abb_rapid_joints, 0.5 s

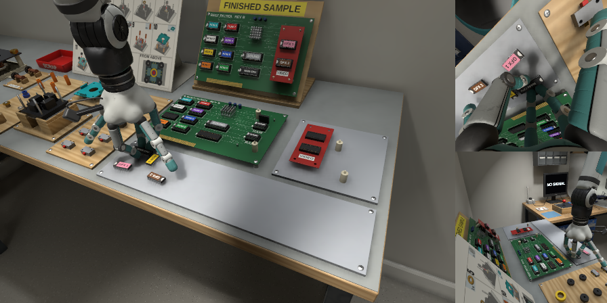R joints -34 46 113 0 20 13, 444 260 15, 0 0 -100, 94 35 0, 16, tips 0 -16 147, 113 -37 129, 9 13 147, -9 13 147, -113 -36 129. Torso joints 807. Camera 269 -257 406, 48 60 -64, 74 -67 -7
MoveAbsJ [-34.0,46.4,113.0,0.0,20.3,13.2], vmax, fine, tool0;
g_MoveTo 16.1;
Set_thumb [0.0,-16.1,147.2];
Set_index [113.2,-36.7,128.8];
Set_middle [9.4,13.1,147.2];
Set_ring [-9.2,12.9,147.2];
Set_little [-112.9,-36.5,128.9];
Set_torso [806.6];

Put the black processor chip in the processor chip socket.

MoveAbsJ [-34.0,46.6,112.9,0.1,20.3,13.1], vmax, fine, tool0;
g_MoveTo 0.5;
Set_thumb [0.0,-7.6,141.9];
Set_index [106.0,-34.3,134.9];
Set_middle [5.4,7.0,142.9];
Set_ring [-5.2,6.8,143.0];
Set_little [-106.9,-34.5,133.9];
